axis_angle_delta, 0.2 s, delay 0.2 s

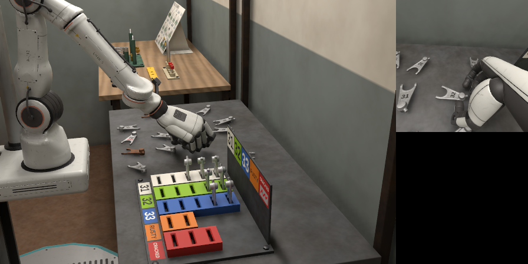R 543 -38 16, 19 37 -91, 89 -45 1, 23, tips 24 35 155, 24 98 157, 9 62 105, -14 57 94, -31 55 84. Base. Camera 290 -1461 665, 17 91 -38, 98 -20 -2

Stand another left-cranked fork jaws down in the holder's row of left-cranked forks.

position: 0.3 0.8 -2.0; rotation: -0.30 -0.83 -0.47 0.1; gripper: 1.6; thumb: 0.0 0.5 0.0; index: 0.1 -0.7 0.0; middle: 0.0 0.0 0.0; ring: 0.0 0.0 0.0; little: 0.0 0.0 0.0
base: 0.0 0.0 0.0
